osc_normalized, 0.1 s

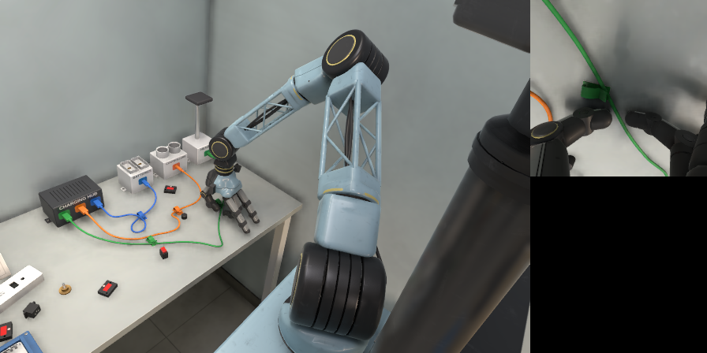R 595 -332 4, 0 0 -100, -99 -11 0, 17, tips 0 -21 158, 30 125 157, 0 19 160, -30 125 157. Base. Camera -37 425 879, 43 -69 -58, -79 -60 12

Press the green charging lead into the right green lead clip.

[0.000, 0.000, 0.000, 0.000, 0.000, 0.000, 0.79, 0.000, 0.018, -0.005, 0.000, 0.000, 0.000, 0.000, -0.008, -0.001, 0.000, 0.000, 0.000, 0.000, 0.000, 0.000]
